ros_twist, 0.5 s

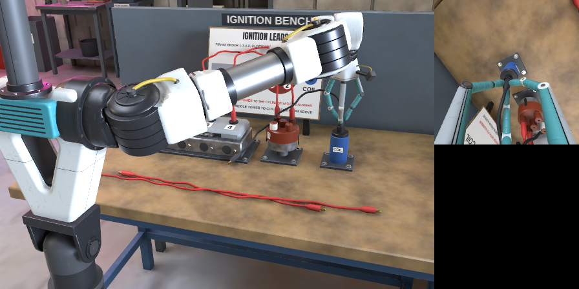R 713 -490 154, 18 1 -98, -55 83 -9, 10, tips 0 -12 197, 10 7 198, -10 6 198. Base. Camera -615 -610 699, 84 34 -43, 36 -93 -4

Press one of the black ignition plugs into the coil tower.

twist: {linear: {x: 0.001, y: -0.001, z: 0.004}, angular: {x: 0.00, y: 0.00, z: 0.00}}
gripper: {position: 0.011}
thumb: {thumb_x: 0.000, thumb_y: -0.008, thumb_z: 0.004}
index: {index_x: 0.008, index_y: 0.005, index_z: 0.004}
middle: {middle_x: -0.010, middle_y: 0.005, middle_z: 0.004}
cmd_vel: {linear: {x: 0.000, y: 0.000}, angular: {z: 0.000}}
